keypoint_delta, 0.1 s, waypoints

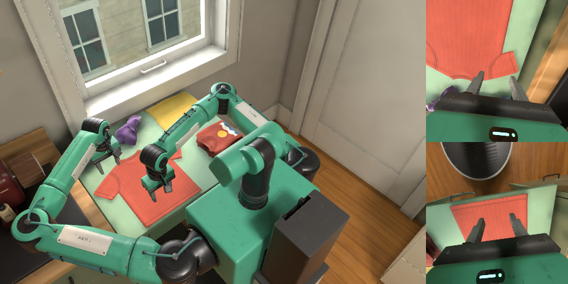R -183 1047 696, 1 100 0, -76 1 -65, 58. L -391 1019 800, 1 100 0, -76 1 -65, 59. Base. Camera 1912, 0 74 67, 100 -1 0

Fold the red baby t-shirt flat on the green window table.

R491507490492502496499499501 L492510496503499502496500496 B500500500
